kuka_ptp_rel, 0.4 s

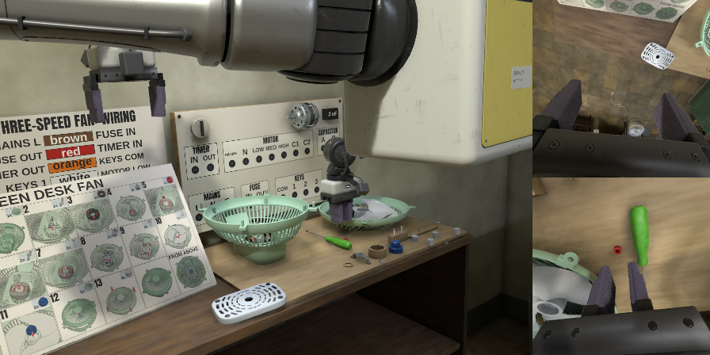R joints 65 49 -95 102 -112 70 -118, 467 -258 79, 0 0 -100, 8 100 0, 20. L joints 103 66 -90 123 101 -97 58, 415 306 402, 0 0 -100, 0 -100 0, 94. Torso joints 431. Base. Camera -314 591 431, 77 -60 -20, -62 -78 -6

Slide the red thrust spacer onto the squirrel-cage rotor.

R: PTP_REL {A1 -0.32, A2 0.32, A3 -0.17, A4 -0.12, A5 -0.18, A6 -0.51, A7 -0.76}
L: PTP_REL {A1 -0.01, A2 0.01, A3 0.00, A4 0.08, A5 0.02, A6 0.02, A7 0.07}
